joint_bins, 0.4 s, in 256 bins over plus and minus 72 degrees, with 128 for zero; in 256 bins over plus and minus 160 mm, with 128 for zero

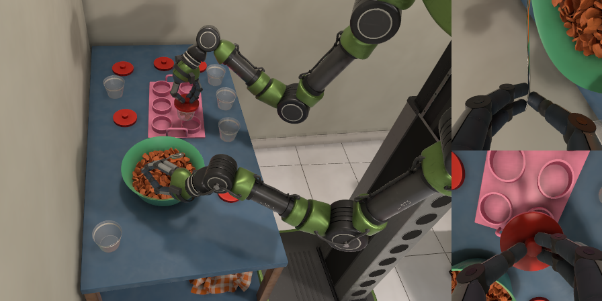R joints 29 14 108 29 -92 140, 532 -410 927, 1 0 -100, -94 -34 -1, 10, tips 0 -8 143, 12 18 146, -12 19 145. L joints -25 13 95 -5 -66 -28, 670 -83 958, 74 -63 -22, 10 43 -90, 0, tips 0 8 144, 12 -5 146, -12 -5 146. Torso joints 618. Base. Camera 674 610 1839, -20 -64 -75, -98 18 11

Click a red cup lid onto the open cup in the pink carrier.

129 127 129 129 128 127 0 128 128 128 128 128 128 128 128 128 128 128 128 128 128 128 0 128 128 128 128 128 128 128 128 128 128 128 128 128
